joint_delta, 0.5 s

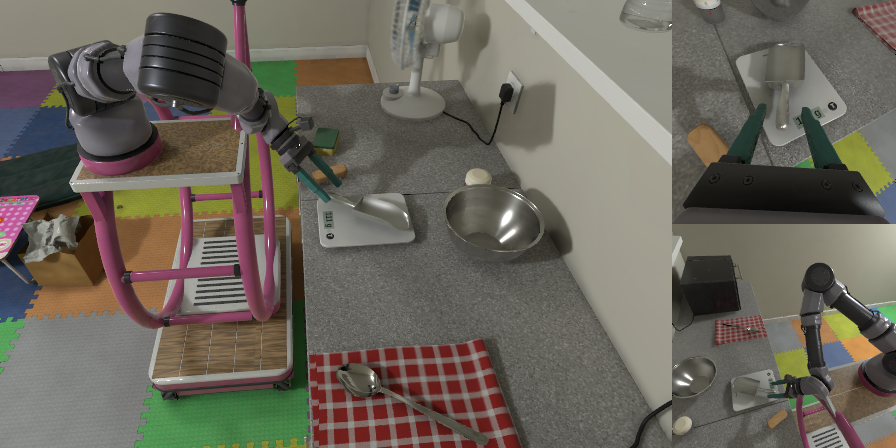R joints -37 65 57 143 65 -96 164, 325 393 68, 37 65 -67, 87 -50 0, 52. Camera 1140 337 762, -71 6 -70, 8 100 0

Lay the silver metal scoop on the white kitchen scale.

R579365650522641640369528
